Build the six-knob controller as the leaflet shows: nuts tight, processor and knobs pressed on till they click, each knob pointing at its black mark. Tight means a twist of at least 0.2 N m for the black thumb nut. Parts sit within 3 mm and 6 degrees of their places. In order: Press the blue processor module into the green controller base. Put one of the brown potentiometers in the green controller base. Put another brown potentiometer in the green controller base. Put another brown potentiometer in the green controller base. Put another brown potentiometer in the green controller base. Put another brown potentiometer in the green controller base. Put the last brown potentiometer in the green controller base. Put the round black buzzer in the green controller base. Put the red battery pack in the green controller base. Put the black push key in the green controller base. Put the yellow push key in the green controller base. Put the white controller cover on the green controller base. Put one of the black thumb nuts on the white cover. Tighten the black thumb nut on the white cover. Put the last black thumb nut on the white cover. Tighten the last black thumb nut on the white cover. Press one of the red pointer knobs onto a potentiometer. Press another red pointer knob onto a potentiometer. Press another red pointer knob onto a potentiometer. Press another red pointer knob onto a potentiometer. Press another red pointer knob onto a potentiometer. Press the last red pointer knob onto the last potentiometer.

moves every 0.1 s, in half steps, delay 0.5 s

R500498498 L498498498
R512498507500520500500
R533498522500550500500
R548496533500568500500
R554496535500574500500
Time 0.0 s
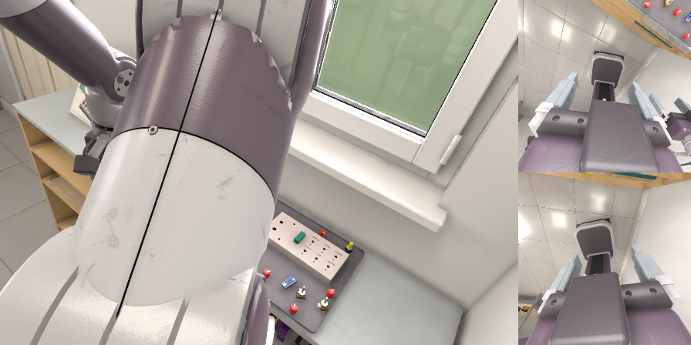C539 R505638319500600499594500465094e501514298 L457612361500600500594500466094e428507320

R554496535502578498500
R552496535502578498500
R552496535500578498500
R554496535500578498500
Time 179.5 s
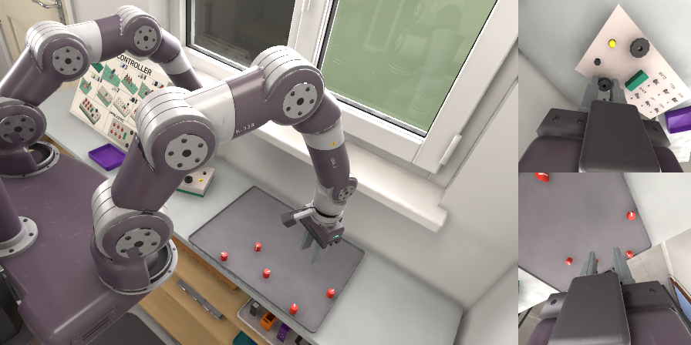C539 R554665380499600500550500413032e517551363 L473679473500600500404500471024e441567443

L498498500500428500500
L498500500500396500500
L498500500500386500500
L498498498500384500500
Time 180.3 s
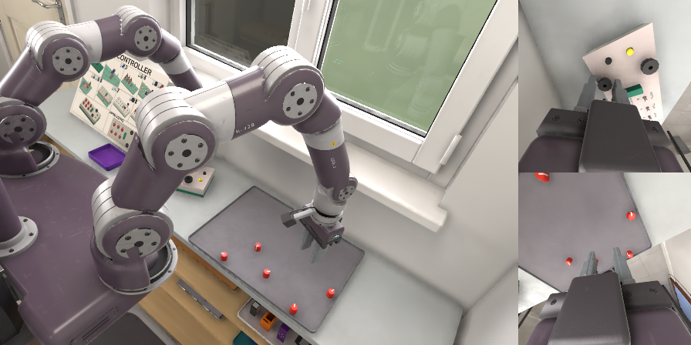C539 R554665380499600500550500413032e517551363 L473679473500600500443500418032e441568443

L498498500500386498500
L498498500500384498500
L498498498500384500500
L498500498500386500500
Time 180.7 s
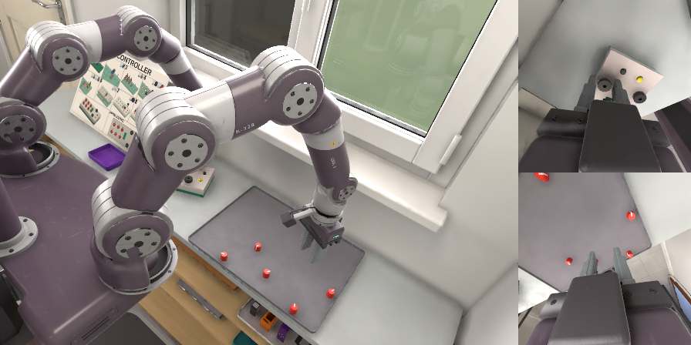C539 R554665380499600500550500413032e517551363 L473679473500600500525500403032e441568443

L498500500500386500500
L498498500500386500500
L498498500500386498500
L498498500500386498500
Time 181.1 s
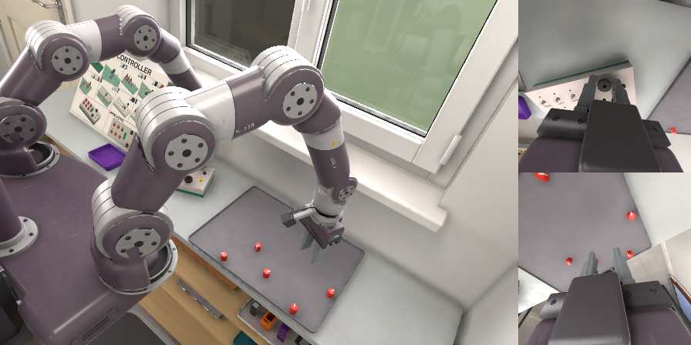C539 R554665380499600500550500413032e517551363 L473679473500600500590500457032e441567443

L496498500500386500500
L498498498500412500500
L498498498500458498500
L498498500500488498500
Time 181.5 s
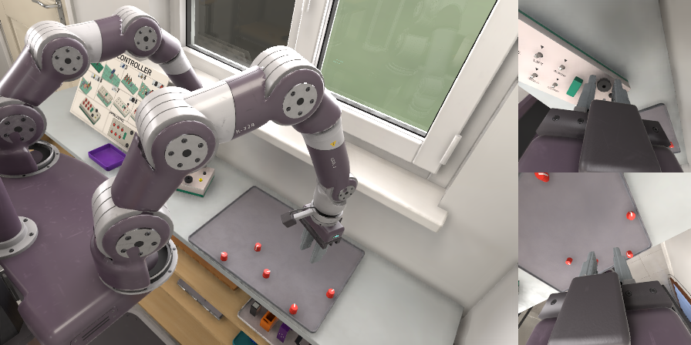C539 R554665380499600500550500413032e517551363 L473679473500600501592499540032e441567443

hold
hold
L498500498500502500468
hold
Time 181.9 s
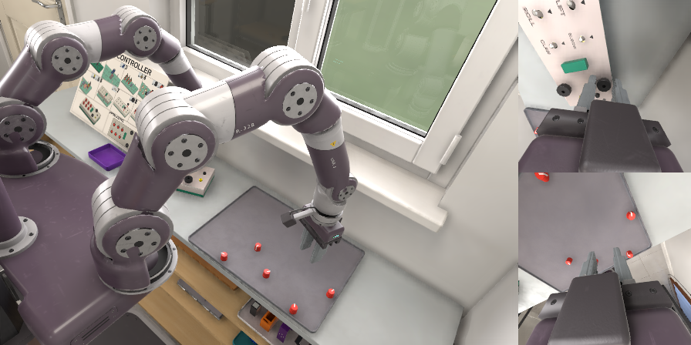C539 R554665380499600500550500413032e517551363 L473679473501600500552499586032e441567443

L498498500500500500500
hold
L498498500500522500500
L498498500500564500500
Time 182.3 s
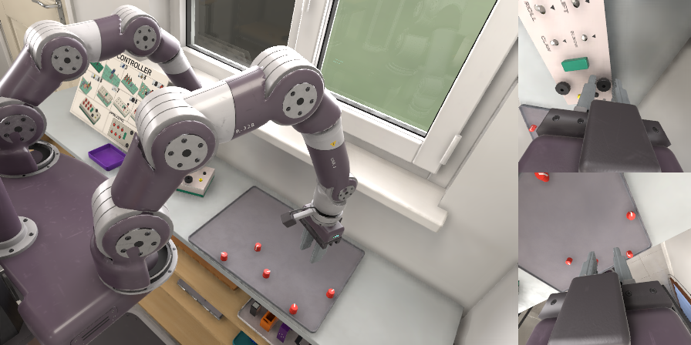C539 R554665380499600500550500413032e517551363 L473679473501600500551499586031e441567443

L498498500500594500500
L498498500500604500500
L498498500500602500500
L498498500500602500500
L498498500502604500500
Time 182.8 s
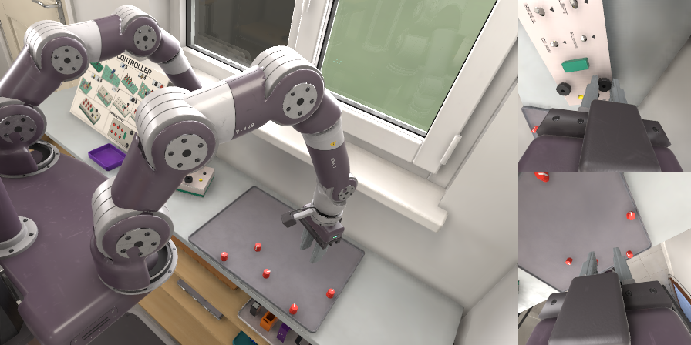C539 R554665380499600500550500413032e517551363 L472679473501600500557499582024e441567443

L498498500502604500500
L498498500500602500500
L498498500500602500500
L498498500502602500500
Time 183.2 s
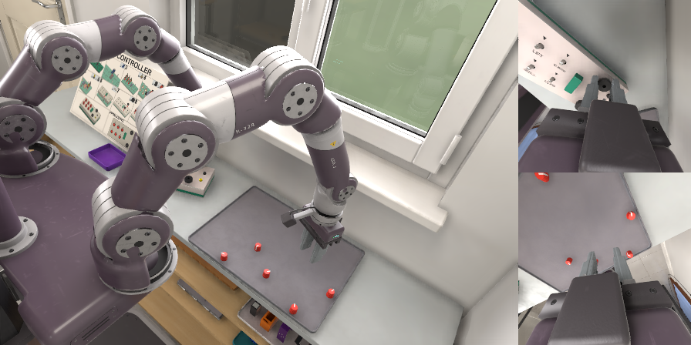C539 R554665380499600500550500413032e517551363 L473679473501600500599499514024e441568443

L498498500502604500500
L498498500500604500500
L498498500500604500500
L496498500502602500500
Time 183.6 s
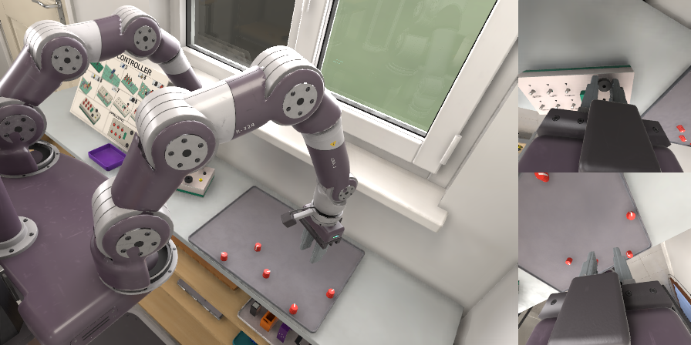C539 R554665380499600500550500413032e517551363 L473679473501600500580499440024e441568443

L496498500502604500500
L498498500502604500500
L498498500502602500500
L498498502502602500500
